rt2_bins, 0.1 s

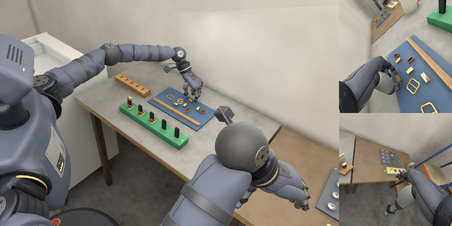R 579 -320 333, 0 0 -100, 100 0 0, 96, tips 15 -12 123, 21 106 124, 4 106 125, -13 107 122, -28 104 102. L 661 391 28, 0 0 -100, -60 80 0, 16, tips 15 -25 125, 15 -68 125, 7 -44 74, -10 -40 66, -21 -39 60. Base. Camera 313 -547 802, 19 73 -66, 97 -22 3

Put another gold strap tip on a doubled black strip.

0 128 128 128 128 128 128 0 128 128 128 128 128 128 128 128 128 128 128 128 128 128 128 128 128 128 128 128 128 211 128 128 128 128 128 128 128 128 128 128 128 128 128 128 128 128 128 128
